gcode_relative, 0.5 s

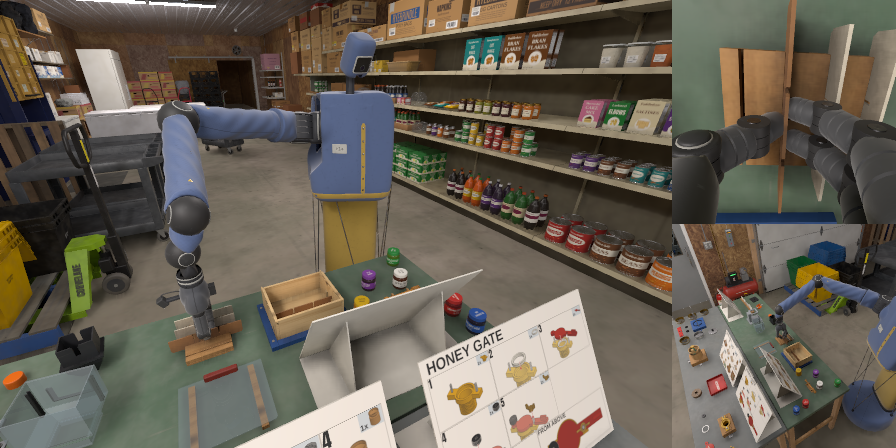R 899 -425 848, -5 -2 -100, -90 -44 5, 0, tips 0 -9 176, 15 10 177, -15 10 177. Base. Camera 1524 -39 1485, -90 -3 -44, -2 100 -2

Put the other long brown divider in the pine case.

G91 G1 X-1.7 Y2.5 Z53.0
